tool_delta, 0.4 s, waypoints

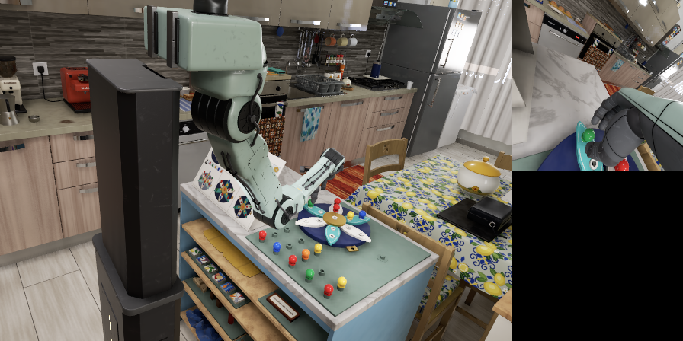R 312 714 1321, 0 100 5, 7 -5 100, 34, tips 20 28 148, 31 81 150, 8 82 149, -13 48 76. Base. Camera 812, 5 43 90, 99 -11 0

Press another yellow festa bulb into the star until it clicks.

R494343489501497551498t500502500i500501500m500501501r500500504 B500500500
